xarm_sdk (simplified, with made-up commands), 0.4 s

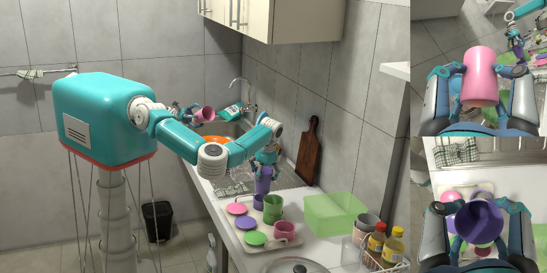R 324 -567 167, 13 18 -97, 20 -97 -16, 66, tips 0 -39 123, 39 0 123, 0 40 123, -39 0 123. L 480 -82 243, 17 -97 18, -96 -13 25, 62, tips 0 39 122, 35 0 122, 0 -36 122, -38 0 123. Base. Camera -841 -1371 921, 66 64 -39, 69 -72 0
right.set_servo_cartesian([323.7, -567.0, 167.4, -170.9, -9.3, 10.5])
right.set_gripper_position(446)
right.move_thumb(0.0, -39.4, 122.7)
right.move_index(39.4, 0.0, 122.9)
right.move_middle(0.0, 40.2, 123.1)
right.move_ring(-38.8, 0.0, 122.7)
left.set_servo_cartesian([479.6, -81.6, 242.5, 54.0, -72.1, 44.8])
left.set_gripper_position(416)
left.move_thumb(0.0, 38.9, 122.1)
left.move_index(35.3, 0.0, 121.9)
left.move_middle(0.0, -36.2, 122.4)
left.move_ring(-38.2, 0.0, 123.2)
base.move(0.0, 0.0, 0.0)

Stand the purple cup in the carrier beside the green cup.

right.set_servo_cartesian([336.4, -559.9, 117.0, -171.3, -9.6, 10.6])
right.set_gripper_position(345)
right.move_thumb(0.0, -27.3, 120.5)
right.move_index(19.2, 3.0, 117.8)
right.move_middle(-1.0, 19.2, 118.1)
right.move_ring(-18.8, 3.0, 116.9)
left.set_servo_cartesian([480.2, -81.7, 242.2, 54.1, -72.0, 44.8])
left.set_gripper_position(312)
left.move_thumb(-1.0, 28.6, 119.9)
left.move_index(26.4, -3.0, 119.1)
left.move_middle(-7.0, -18.2, 117.7)
left.move_ring(-18.1, -3.0, 118.2)
